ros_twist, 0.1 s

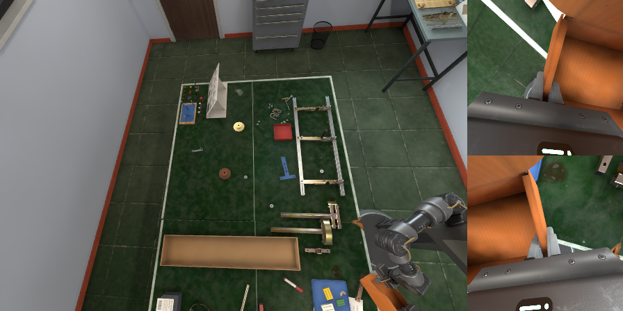R 475 -75 162, 21 -1 -98, -4 -100 0, 9. L 483 135 163, 20 0 -98, -4 -100 -1, 9. Base. Camera 958 -624 1584, -10 -37 -93, -86 50 -10

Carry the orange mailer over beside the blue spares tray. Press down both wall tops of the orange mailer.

right_twist: {linear: {x: 0.000, y: 0.000, z: 0.000}, angular: {x: 0.00, y: 0.00, z: 0.00}}
right_gripper: {position: 0.005}
left_twist: {linear: {x: 0.000, y: 0.000, z: 0.000}, angular: {x: 0.00, y: 0.00, z: 0.00}}
left_gripper: {position: 0.000}
cmd_vel: {linear: {x: 0.032, y: -0.001}, angular: {z: -0.60}}
